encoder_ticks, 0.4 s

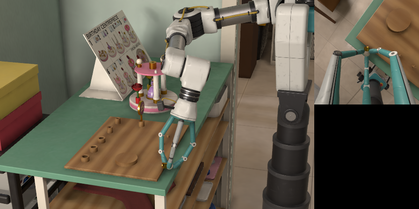R joints 81 -13 -97 93 -116 72 8, 312 333 26, 18 31 -93, 23 -94 -27, 16, tips 0 -14 198, 12 7 199, -13 8 199. Torso joints 375. Camera -169 1614 813, 34 -85 -40, -93 -37 -2
2973,1904,949,3107,727,2870,2136,16,0,-14,198,12,7,199,-13,8,199,375

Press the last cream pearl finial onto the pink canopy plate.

3109,1908,952,3145,821,3006,1967,1,0,-4,195,-2,-1,193,1,0,193,375
